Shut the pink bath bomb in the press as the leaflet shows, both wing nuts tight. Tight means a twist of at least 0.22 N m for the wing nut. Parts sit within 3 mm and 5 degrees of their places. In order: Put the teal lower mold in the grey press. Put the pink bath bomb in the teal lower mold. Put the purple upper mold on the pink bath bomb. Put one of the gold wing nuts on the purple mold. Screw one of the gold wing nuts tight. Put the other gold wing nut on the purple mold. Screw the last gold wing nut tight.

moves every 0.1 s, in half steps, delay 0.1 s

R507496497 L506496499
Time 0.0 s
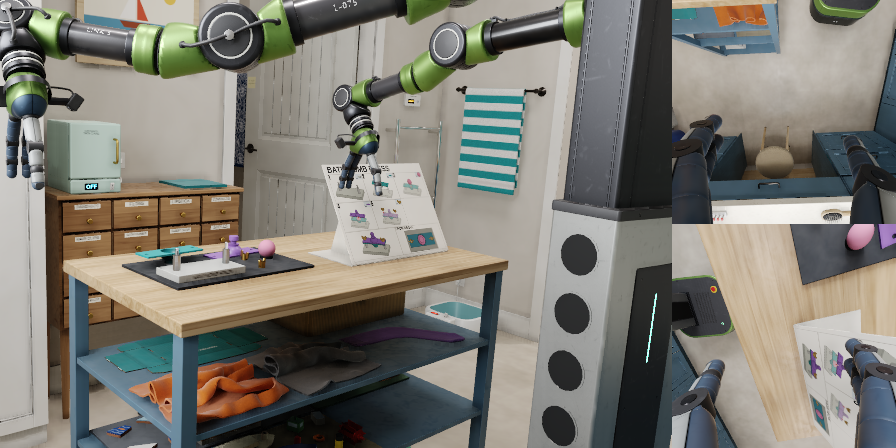C511 R520554683500600500443500582126t500425646i512574647m488574647e570465644 L383537504500600500557500418126t500575645i512426647m488426647e460479519

B500499502
B502498508
B504497517
B505495525
B506493533
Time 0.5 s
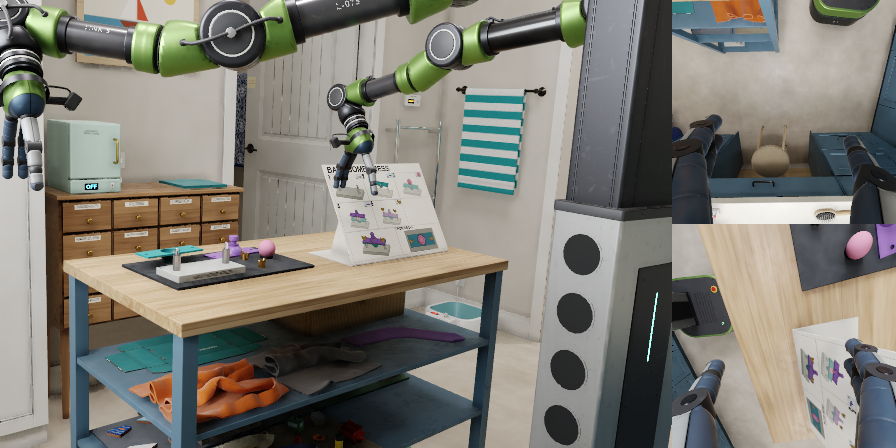C511 R515554682500600500440501580126t500425646i512574647m488574647e568465644 L384536497500600500560500420126t500575645i512426647m488426647e460479516

B508491541
B510490548
R507498497 B511488554
B512487560
B514486566
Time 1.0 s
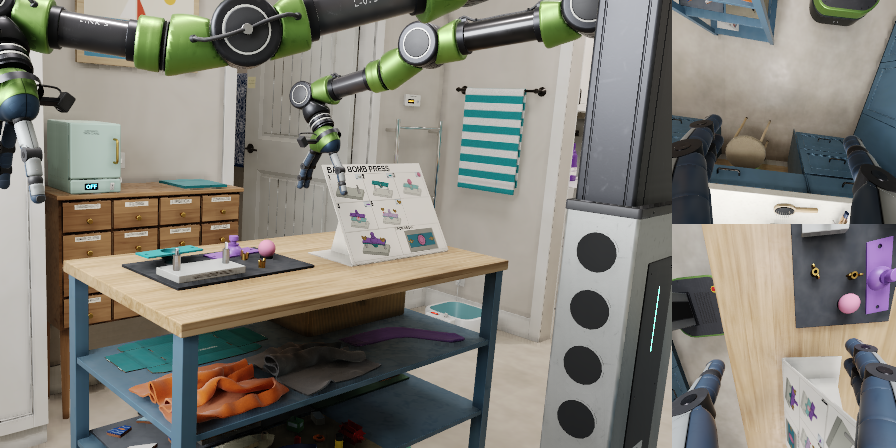C511 R492554671501600500427501568126t500425646i512574647m488574647e551465644 L396536466501600500573500432126t500575645i512426647m488426647e467479500

B515486571
B516485574
B516484577
B517484580
B517483581
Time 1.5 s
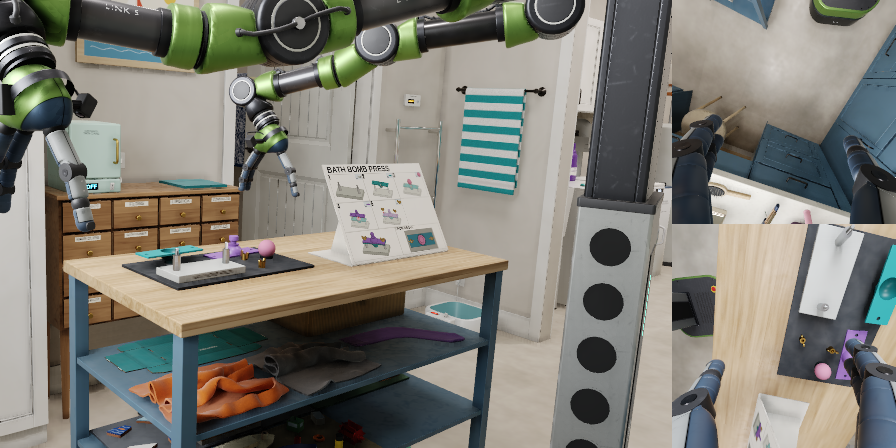C511 R459554646501600500411501545126t500425646i512574647m488574647e525466636 L424537422501600500589500455126t500575645i512426647m488426647e482479475

B517483581
B517483581
B517484580
B516484578
B515485575
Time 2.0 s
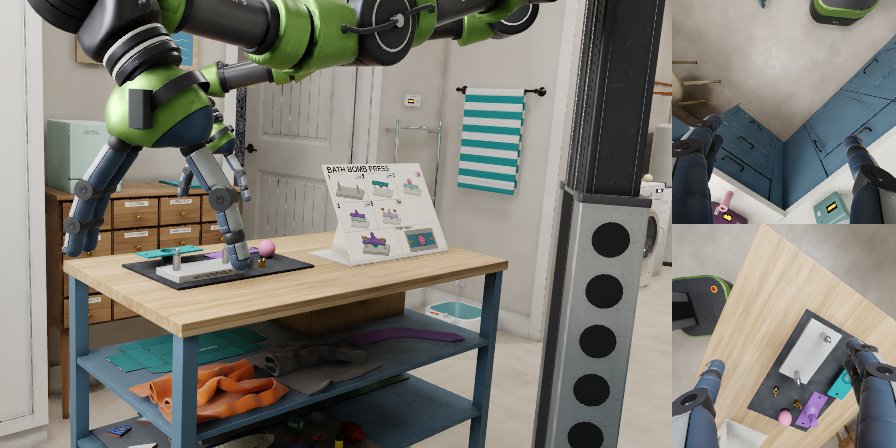C511 R432554605501600500401501513126t500425646i512574647m488574647e494465616 L473536383500600500599500487126t500575645i512426647m488426647e513479450

B515485571
B514486566
B513487561
B511489555
B510490548
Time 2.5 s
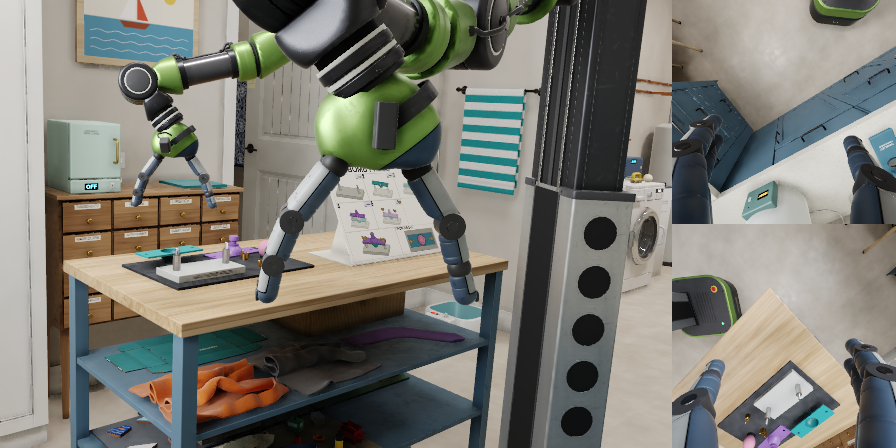C511 R422554574501600500400501490126t500425646i512574647m488574647e481465600 L512536367500600501600500510126t500575645i512426647m488426647e534479442

L503498506 B508491541
B507493534
B505495526
B503496518
B502498509
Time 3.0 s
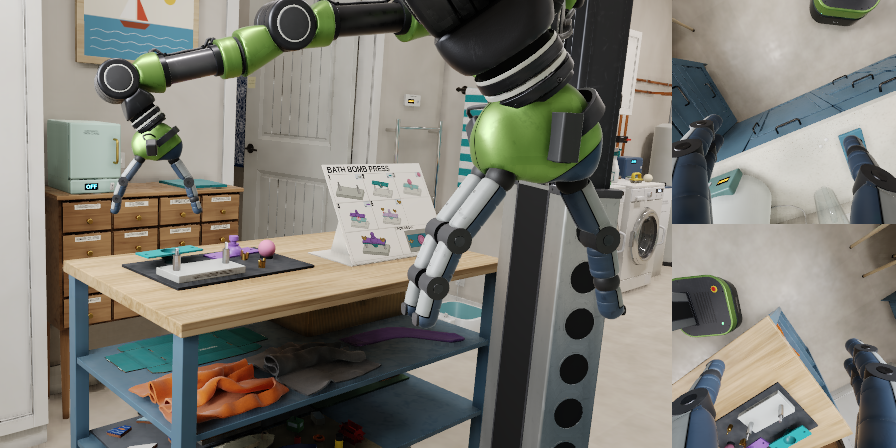C511 R419554554501600500403501477126t500425646i512574647m488574647e474465587 L536537361500600501597500523126t500575645i512426647m488426647e549479438

hold
hold
hold
hold
R488508512491492506500t500508500i500492500m500492500
R470522522482484512500t500512500i500488500m500488500
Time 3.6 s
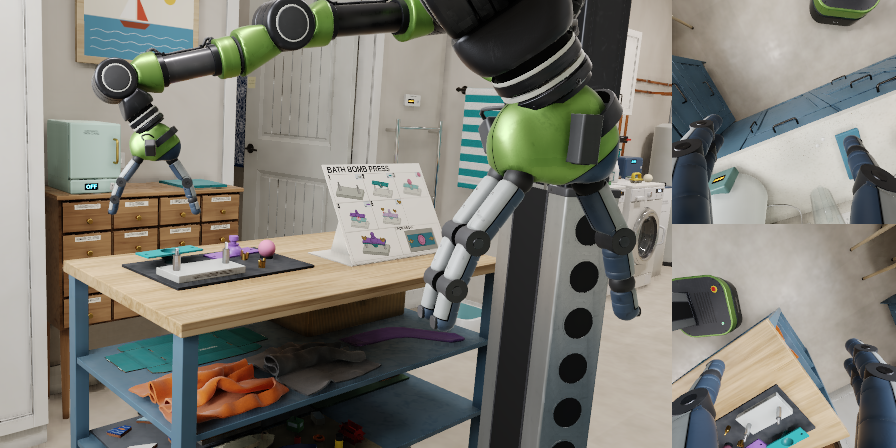C511 R419554553501600500403501476126t500425646i512574647m488574647e473465586 L537537361500600501597500524126t500575645i512426647m488426647e551479438

R444538537471470520500t500511500i500489500m500489500
R428548549466462525500t500510499i500490499m500490499
R429546553468458527500t500511500i500489500m500489500e509606557
R441538552474460525500t500511500i500489500m500489500e517614556
R453532550478462525500t500512500i500488500m500488500e513582546
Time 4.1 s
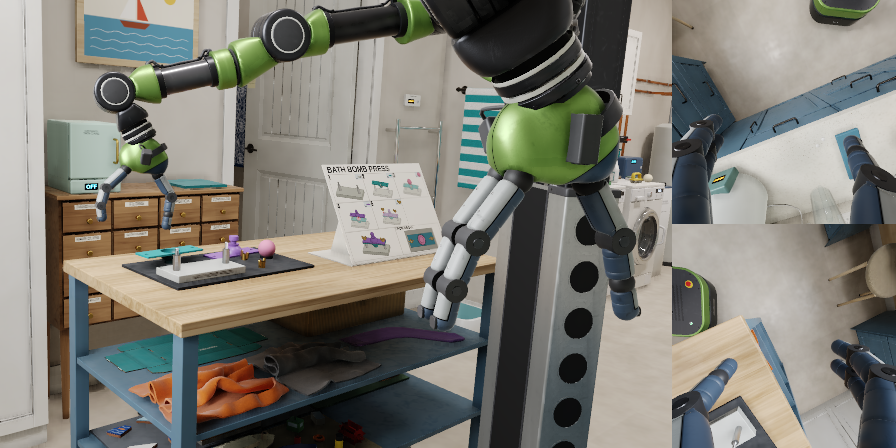C511 R406562559489598480411482458099t500441646i512557647m488557647e472473594 L537537361500600501597500524126t500575645i512426647m488426647e551479438

R457530559480460524500t500502500i500498500m500498500e511556547
R456534578479450530500t500513500i500490500m500490500e511568559
R461536601482440532500t500504500i500496500m500496500e528586570
R477534621486436533500t500513499i500490500m500490500e544602577
R495528631494436532500t500499500i500500499m500500499
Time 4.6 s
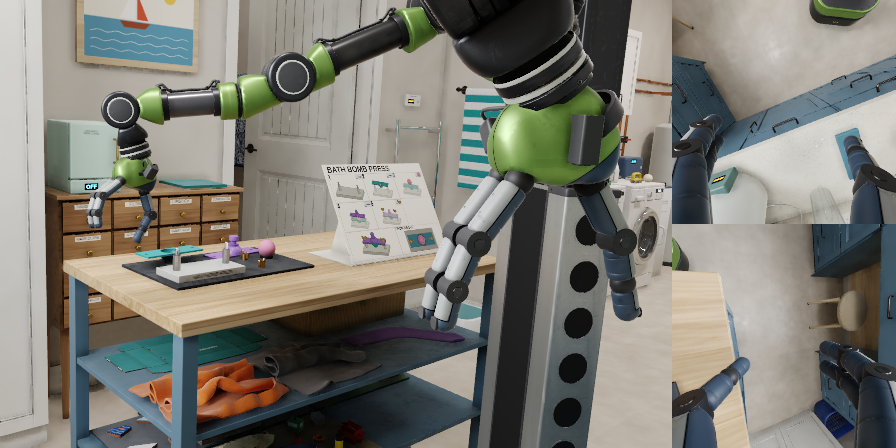C511 R394571575481589458440456433071t500456646i512544647m488544647e478497610 L538537361500600501597500524126t500575645i512426647m488426647e551479438

R512522634499440529500i500501500m500501500
R522518634503444526500t500495500
R528518631507446523500
R530520631510448520500
R530520631512448520500
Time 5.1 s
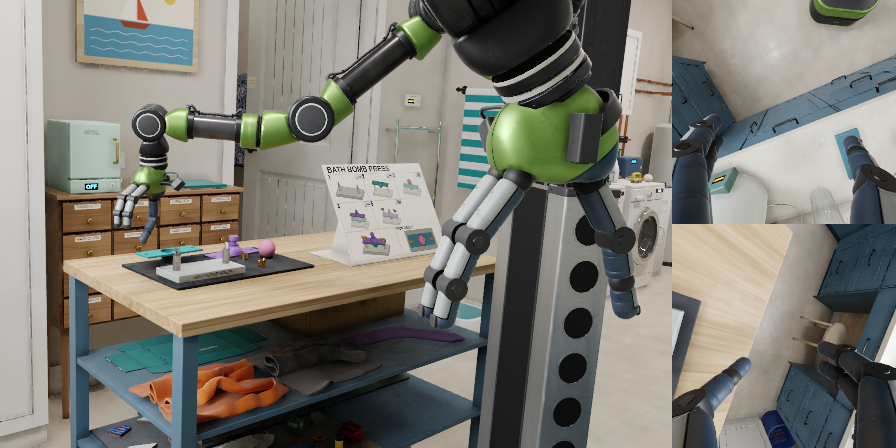C511 R397575601483586451479448417072t500455646i512544647m488544647e488512622 L538536361500600501597500524126t500575645i512426647m488426647e551479438

R528524631516448517500
R523526630520446517500
R519528629523446516500
R513532628529444515500
R506538627535442514500
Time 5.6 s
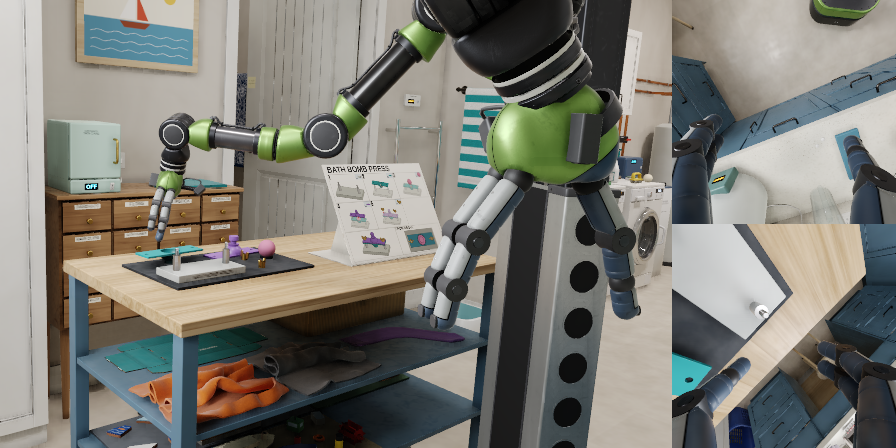C511 R402581631492590458524461411073t500454646i512544647m488544647e498521633 L538536361500600501597500524126t500575645i512426647m488426647e551478438

R498542625541440510500
R490542618545440510500
R485542611546442507500
R484536597544448504500
R486528576537460501500
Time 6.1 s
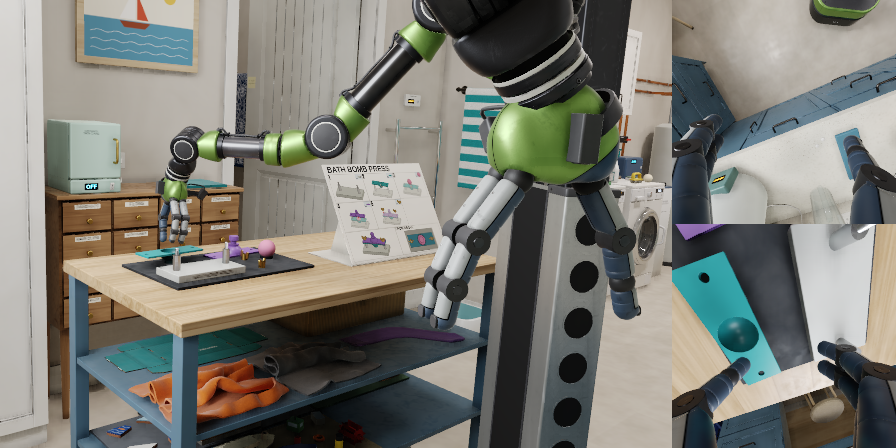C511 R401590657499599485563489423073t500454645i512544647m488544647e497520638 L538536361500600501597500524126t500575645i512426647m488426647e551478438

R492518551527472501500
R495508527
hold
hold
hold
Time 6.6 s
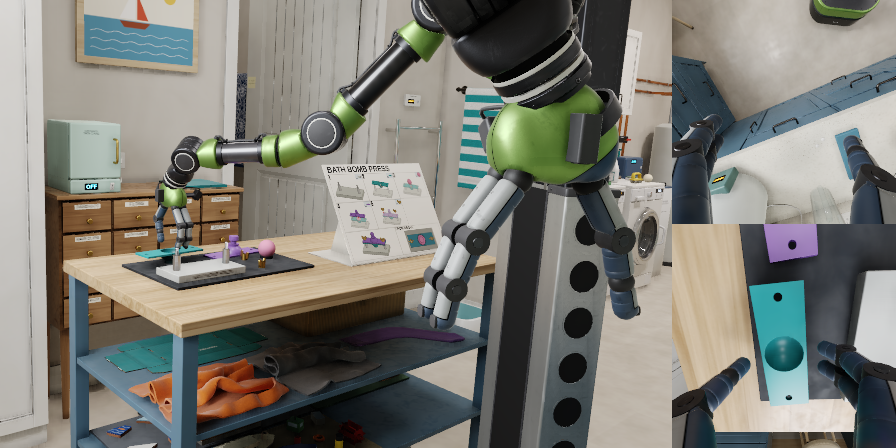C511 R400593666500600499575499434073t500454645i512544647m488544647e496518639 L538536361500600500597500524126t500575645i512426647m488426647e551478438

hold
R502500502
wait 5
R503498504
hold
hold
R503500504
hold
hold
R502512500
R499524496502500500500
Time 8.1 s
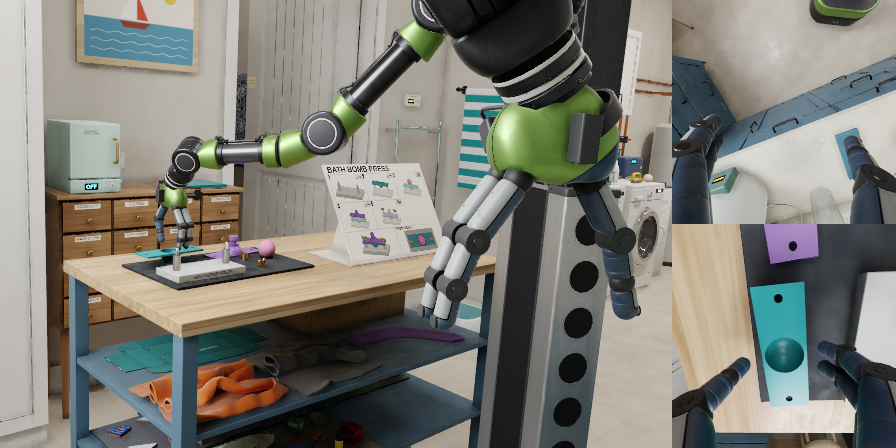C511 R400594666500600500575500434073t500454645i512544647m488544647e496519639 L538536361500600500597500524126t500575645i512426647m488426647e551478438

R499532496
R500530498
R500520500
hold
hold
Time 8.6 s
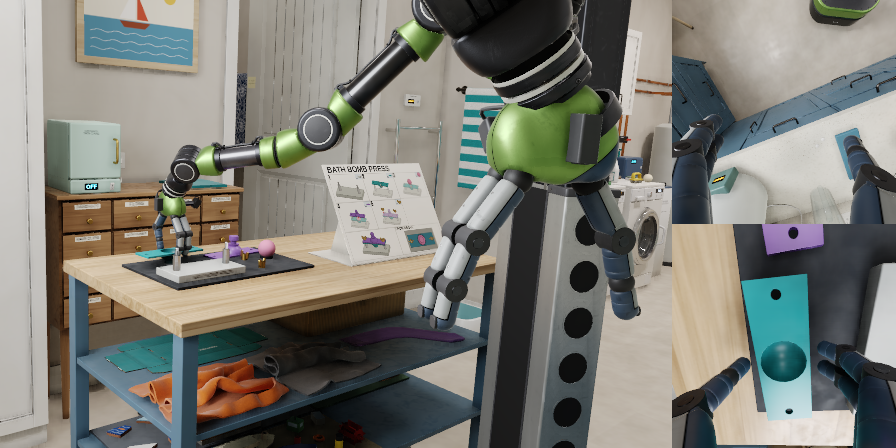C511 R399599665500600500575500434073t500454645i512544647m488544647e494516639 L537537361500600501597500524126t500575645i512426647m488426647e551478438

R505500503t500504500i500496500m500496500
Rt500512500i500488500m500488500
Rt500512500
R502500502t500501500i500499500m500499500
Rt500505499i500497499m500497499
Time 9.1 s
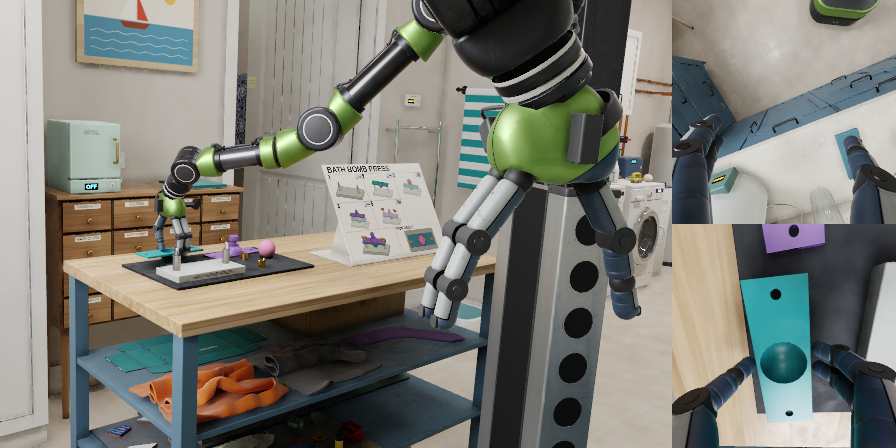C511 R399600665500600500575500434056t500463646i512536647m488536647e494516639 L538536361500600501597500524126t500575645i512426647m488426647e551478438

Rt500510498i500494499m500493499
Rt500515497i500489498m500489498
hold
Rt500513498i500488498m500488498
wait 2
R504484501
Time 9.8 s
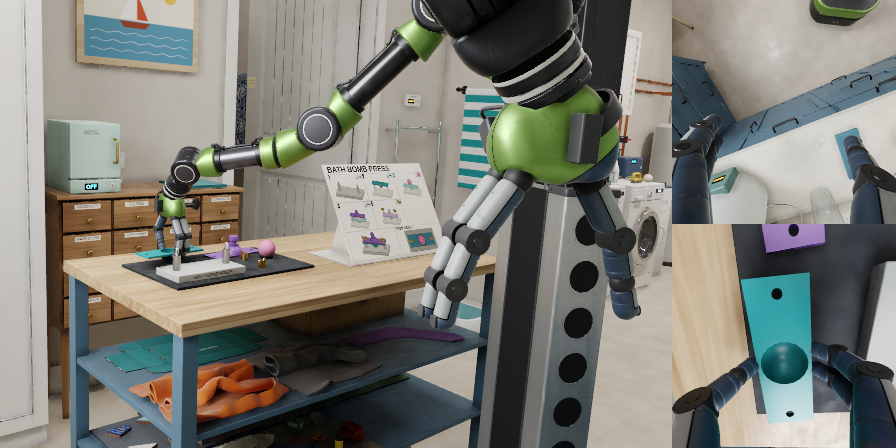C511 R399600665500600501575500434053t500465645i512535646m488535646e494516639 L538536361500600500597500524126t500575645i512426647m488426647e551478438

R507470497
R523460481
R542454463500502500500
R562456443500504500500
R574456432500506500500
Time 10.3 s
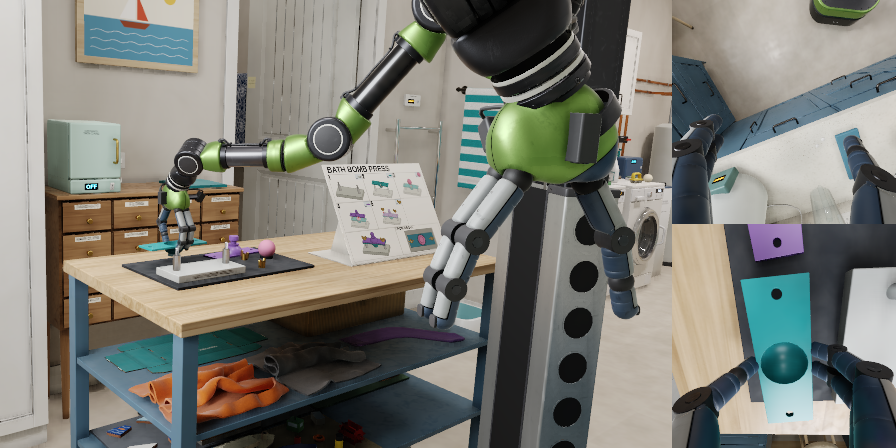C511 R404593661500600501574500433053t500465645i512535646m488535646e500522637 L537536361500600500597500524126t500575645i512426647m488426647e551478438

R581460425498506498500
R583462425498506498500
R578470428498506498500
R569478438500506498500
R550498456
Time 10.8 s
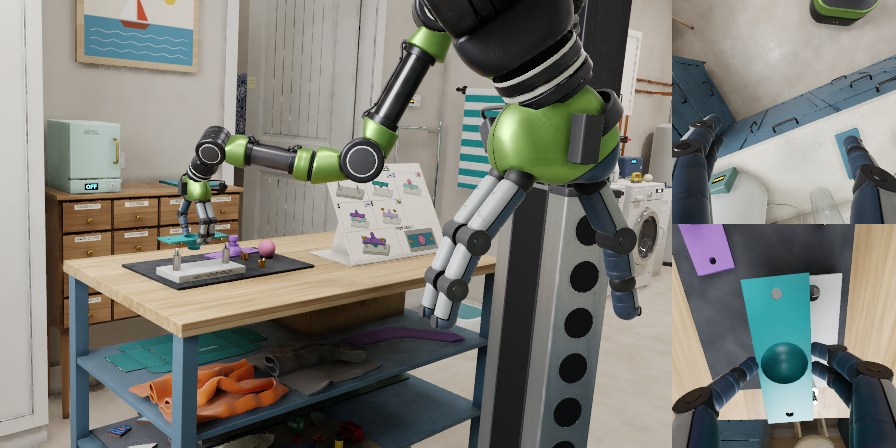C511 R420585645500600500571500430053t500465645i512535646m488535646e518532630 L538536361500600500597500524126t500575645i512426647m488426647e551478438

R530514474
R514518489
hold
hold
hold
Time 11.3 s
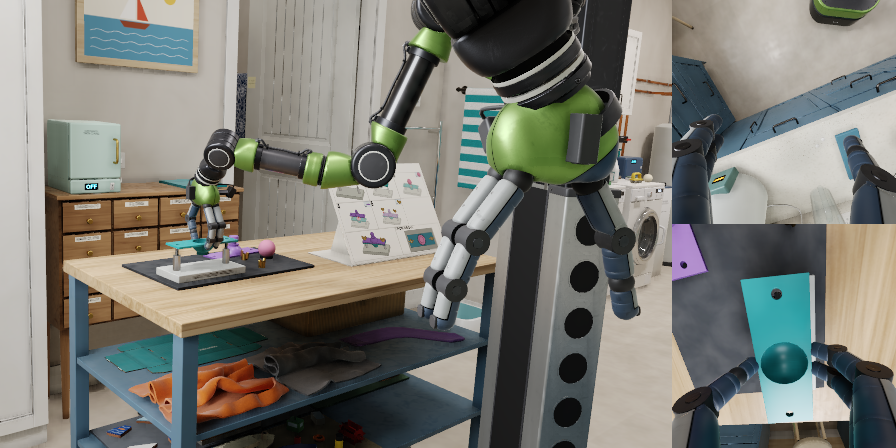C511 R425587640501600500571500429053t500465645i512535646m488535646e524535628 L537536361500600500597500524126t500575645i512426647m488426647e551478438

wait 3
R500500502
R500502502498502500500
R500506502
R502508502
R502510502500500500500
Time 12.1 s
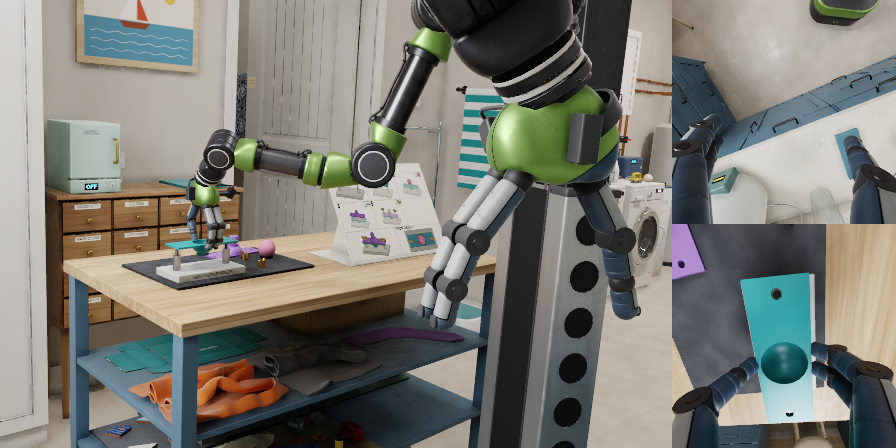C511 R425588640501600500570499429053t500465645i512535646m488535646e524535628 L538536361500600500597500524126t500575645i512426647m488426647e551478438

R502510502
R500510502
R500510502
R500512502
R503512504
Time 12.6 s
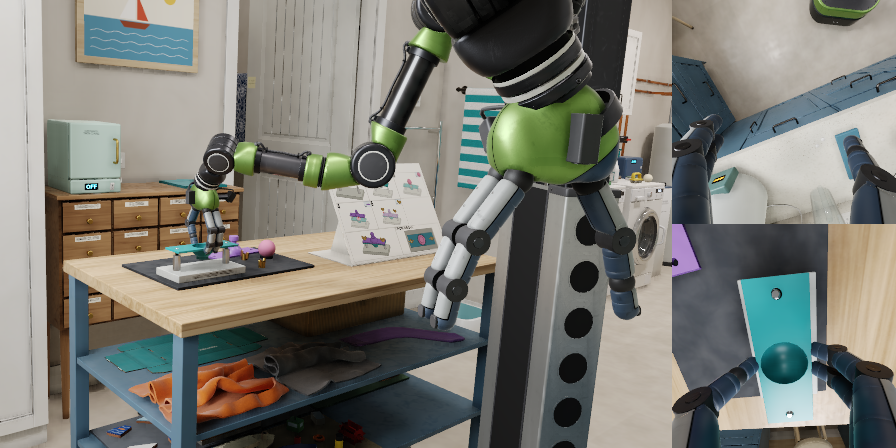C511 R425590639501600500570499429053t500465645i512535646m488535646e523535628 L538536361500600500597500524126t500575645i512426647m488426647e551478438

R503512504
R503510504
R502508502
hold
hold
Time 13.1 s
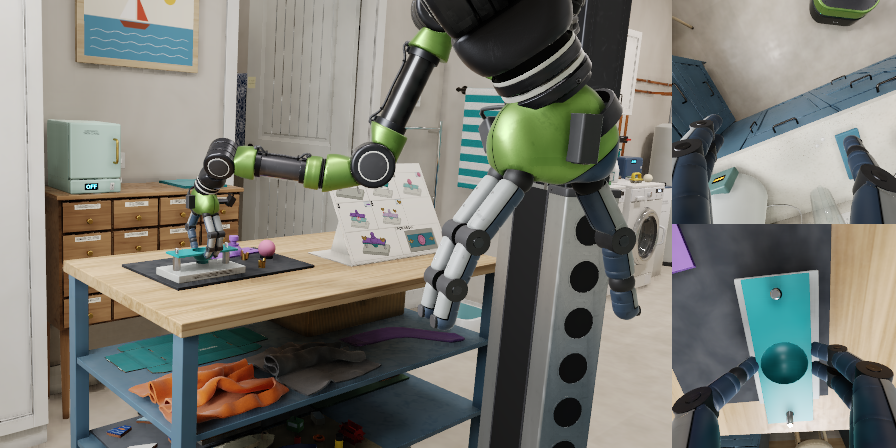C511 R425592640501600500570499429053t500465645i512535646m488535646e524535628 L538536361500600500597500524126t500575645i512426647m488426647e551478438

Rt500510499i500492499m500492499
Rt500503500i500497500m500497500
Rt500499500i500501500m500501500
Rt500498500i500502500m500502500
Rt500497500i500504500m500504500
Rt500496500i500504500m500504500
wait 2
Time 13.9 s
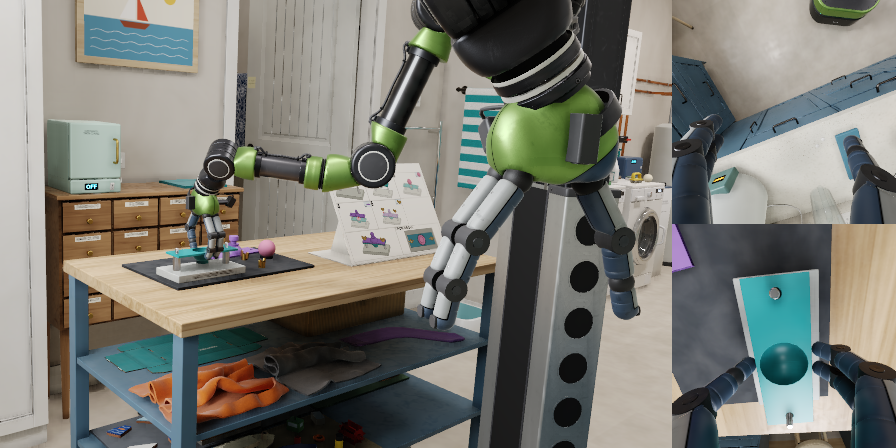C511 R425593639501600500570499429061t500460645i512539646m488539647e524535628 L537536361500600500597500524126t500575645i512426647m488426647e551478438

R501496504
R501478504i500501500
R504458509t500503500i500497500m500497500
R518450531500502500500t500504500
R538454558500506500500t500503500
R553474583500508500500t500505500i500497500m500496500
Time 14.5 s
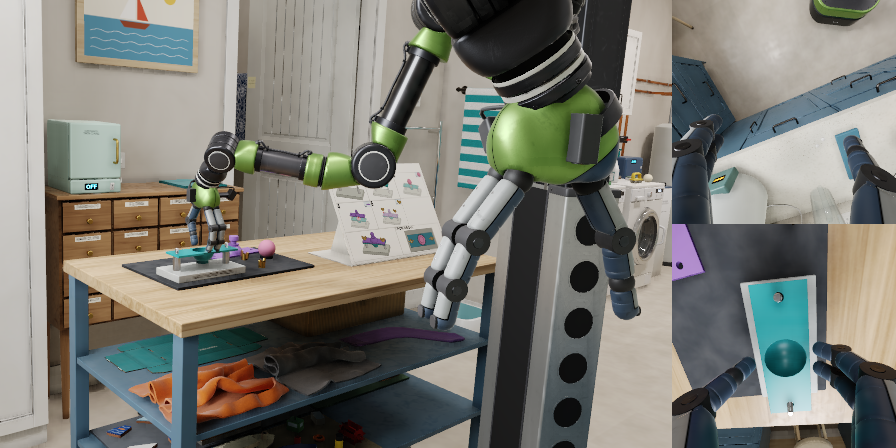C511 R426586642501600500570500428059t500462645i512538646m488538647e526535629 L537537361500600501597500524126t500575645i512426647m488426647e551478438

R562496598500508500500t500500501i500499500m500499500
R565510605500510500500t500499500
R566516607500510500500m500501500
R566518609500510500500
R566518609500510500500
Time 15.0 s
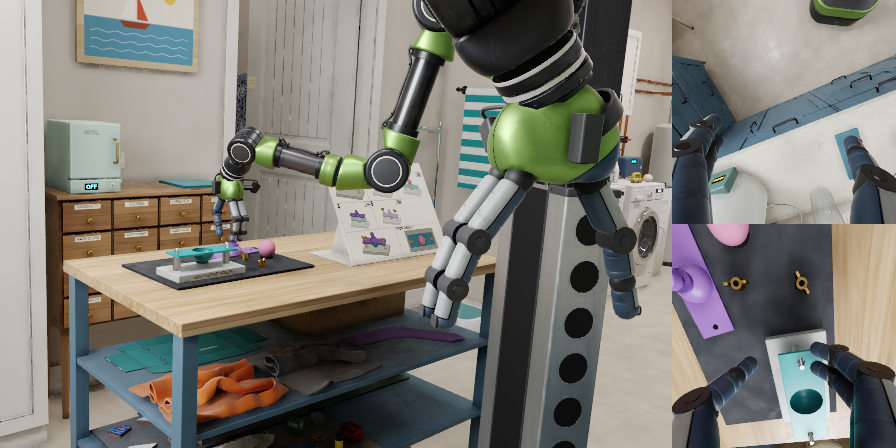C511 R438586661500600500565499424057t500462646i512536647m488536647e534538632 L538536361500600501597500524126t500575645i512426647m488426647e551478438

R566518609502510500500
R566516607502510500500
R563516604502510500500
R559516594500508502500
R547520574500506500500
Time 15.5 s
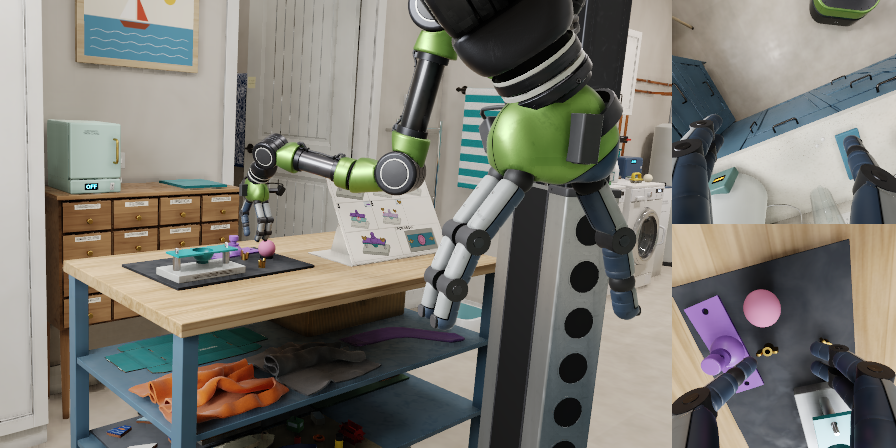C511 R452589683500600500559500419058t500462645i512536647m488537647e541539634 L538536361500600501597500524126t500575645i512426647m488426647e551478438

R533520553500504500500
R518514529
R509506515
hold
hold
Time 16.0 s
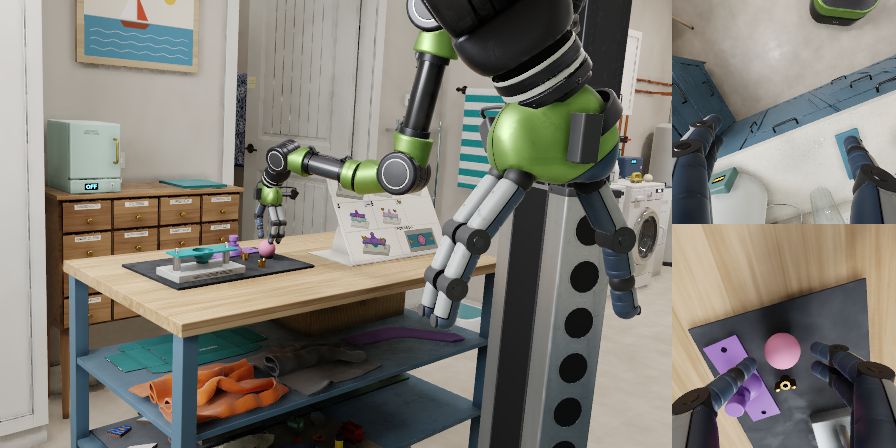C511 R459593694500600500557500418058t500462645i512536647m488537647e543539635 L538536361500600500597500524126t500575645i512426647m488426647e551478438

hold
hold
R500500502
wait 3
R500512502
R499524504
R501532504
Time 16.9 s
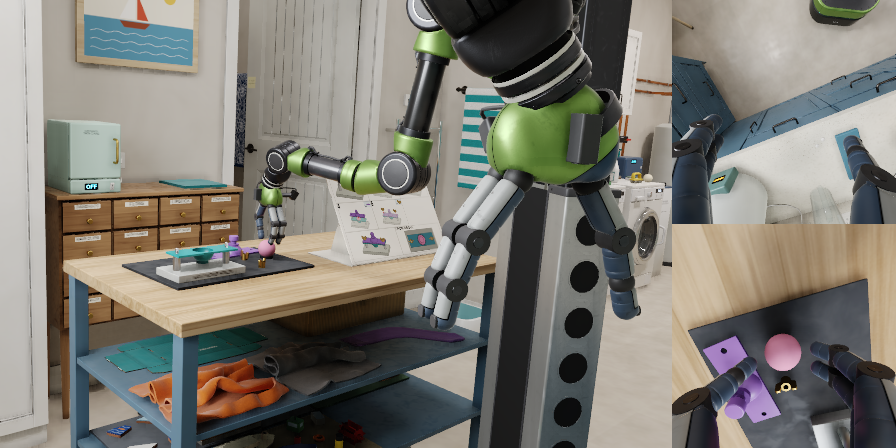C511 R459594694500600500557500418058t500462645i512536647m488537647e543539635 L538537361500600501597500524126t500575645i512426647m488426647e551478438

R500530502
R502522502
hold
hold
Rt500504500i500496500m500496500
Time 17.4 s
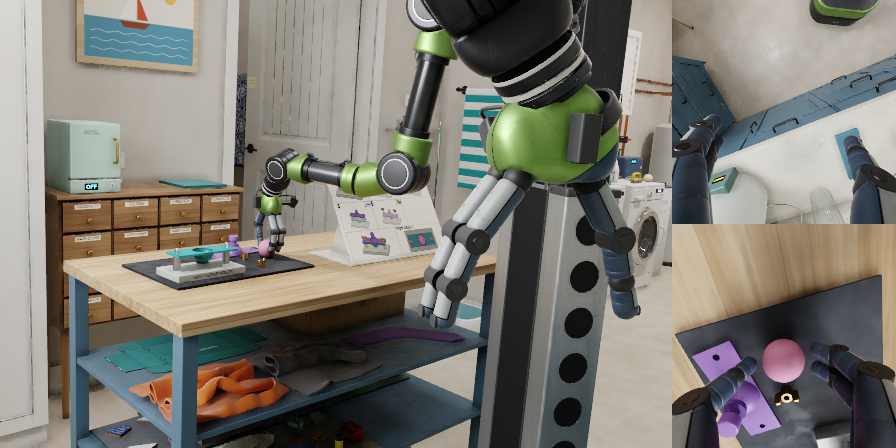C511 R459599694500600500557500418058t500462645i512536647m488537647e543539636 L538536361500600500597500524126t500575645i512426647m488426647e551478438

Rt500512500i500489500m500488500
Rt500503500i500498500m500498500
Rt500502500i500498500m500498500
Rt500501500i500498500m500499500
Rt500505499i500496499m500495499
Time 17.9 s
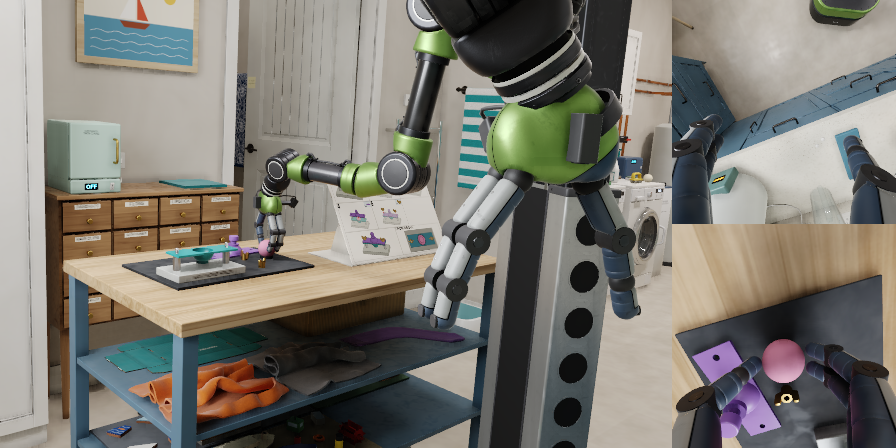C511 R459599694500600500557500418048t500467645i512532647m488532647e543539636 L538536361500600500597500524126t500575645i512426647m488426647e551478438

Rt500509499i500493499m500493499
Ri500495499
Rt500507499
Rm500495499
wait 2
R500488500
R497476496
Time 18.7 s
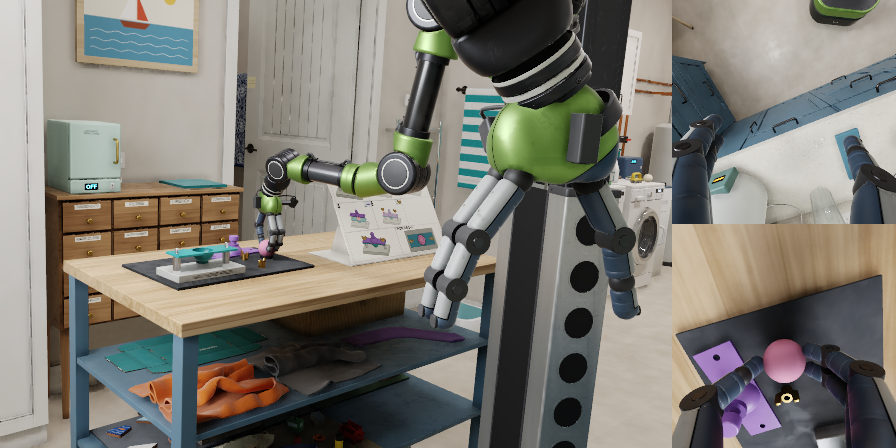C511 R459598694500600500557500418041t500470645i512528646m488528646e543539636 L538536361500600500597500524126t500575645i512426647m488426647e551478438

R488464480
R476460460
R461460436
R449460418
R440460404
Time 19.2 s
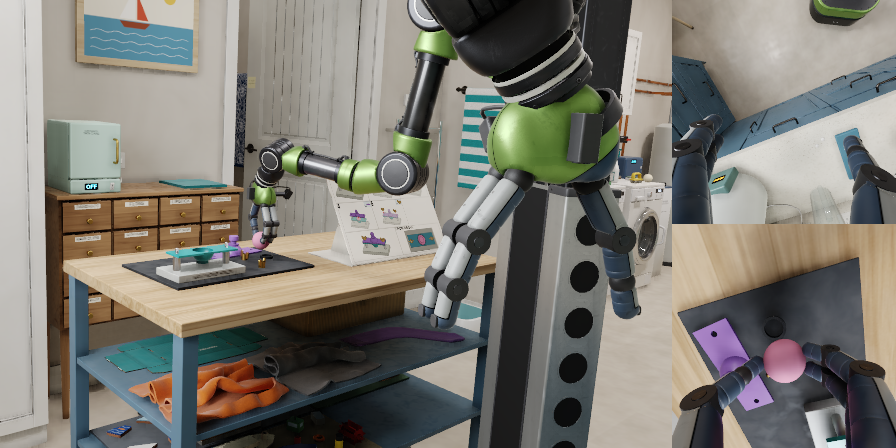C511 R454591686500600500557500418041t500470645i512528646m488528646e542539635 L538536361500600500597500524126t500575645i512426647m488426647e551478438

R437460396
R434460393
R434458391
R436460390
R436460390
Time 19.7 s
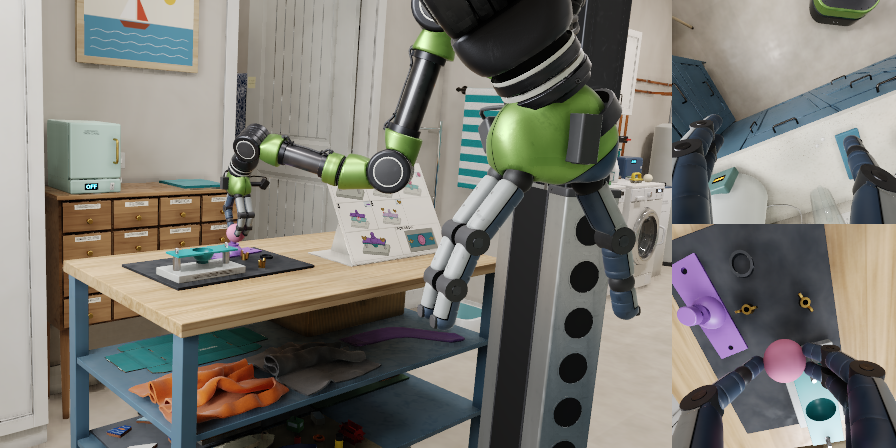C511 R438582661500600500557500418041t500470645i512528646m488528646e533537632 L538536361500600500597500524126t500575645i512426647m488426647e551478438

R437464394
R440472400
R454500421
R469528447500500500500
R484542472
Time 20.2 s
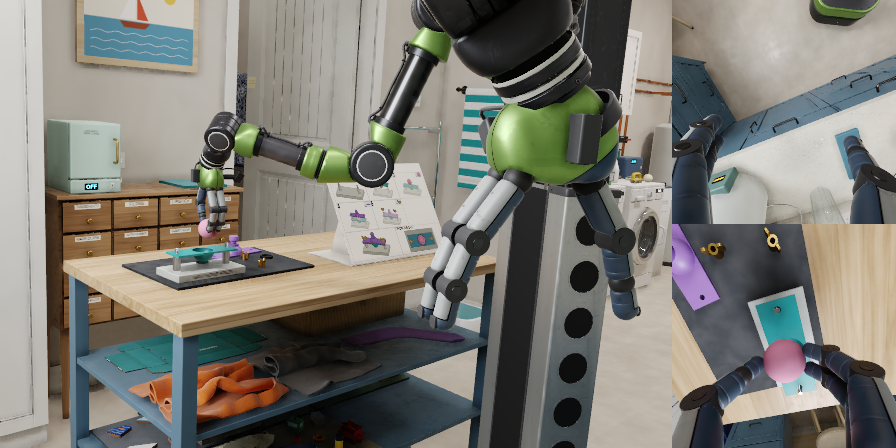C511 R426579641500600500557500418041t500470645i512528646m488528646e522534628 L537537361500600501597500524126t500575645i512426647m488426647e551478438

R494540491
R500526500
hold
hold
hold
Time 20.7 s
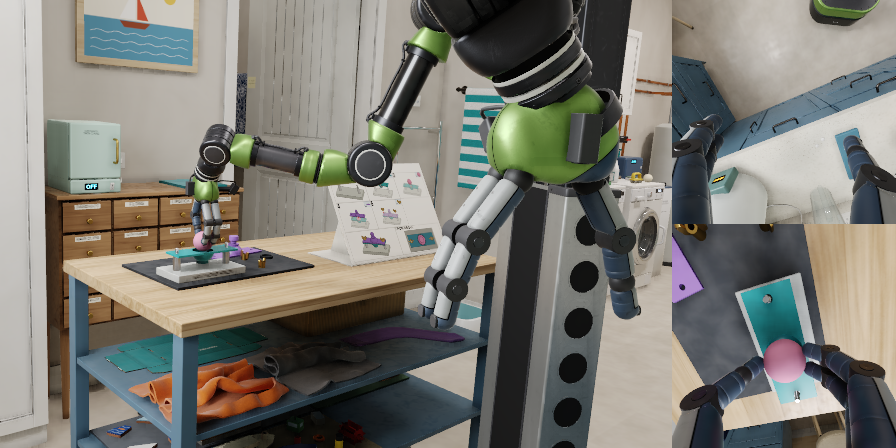C511 R425585640500600500557500418041t500470645i512528646m488528646e522534627 L538536361500600500597500524126t500575645i512426647m488426647e551479438

R500498502
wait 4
R500502502
R500504502
R500508502
R503510504
